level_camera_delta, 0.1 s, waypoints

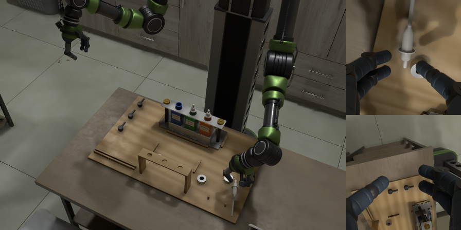R -378 976 1262, 7 99 12, 53 -14 83, 39, tips 0 -28 145, 12 28 147, -12 28 146. L 263 1230 806, 2 100 9, -98 1 20, 33, tips 0 26 146, 12 -24 147, -12 -24 147. Base. Camera 1298, 1 73 68, 100 -1 0

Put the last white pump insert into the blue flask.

R500500500499499500499t500501500i500500500m500500500 L500500500t500501500i500500500m500500500 B499500500
